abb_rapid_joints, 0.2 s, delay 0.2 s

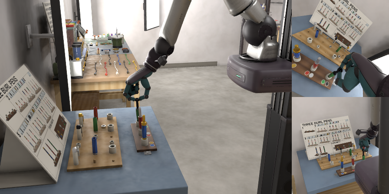R joints 2 41 -11 120 134 24 -143, 509 -33 115, 0 5 -100, 100 8 0, 5, tips 18 32 106, 18 60 108, 7 45 65, -10 42 58, -22 41 52. Torso joints 818. Base. Camera 542 1093 514, -6 -95 -32, -100 7 -1
MoveAbsJ [1.5,40.7,-11.3,120.3,134.5,24.0,-142.6], vmax, fine, tool0;
g_MoveTo 5.5;
Set_thumb [17.8,32.1,106.3];
Set_index [18.2,60.2,107.9];
Set_middle [6.6,44.8,65.0];
Set_ring [-9.6,41.8,57.6];
Set_little [-21.7,40.6,52.2];
Set_torso [818.3];
Set_base [0.0,0.0,0.0];

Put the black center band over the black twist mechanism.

MoveAbsJ [0.5,45.2,-12.9,120.2,138.9,28.7,-146.3], vmax, fine, tool0;
g_MoveTo 0.0;
Set_thumb [17.6,34.4,104.9];
Set_index [19.1,55.3,105.6];
Set_middle [6.6,44.6,65.8];
Set_ring [-9.7,42.1,58.3];
Set_little [-21.5,40.6,52.2];
Set_base [-0.1,0.0,0.0];
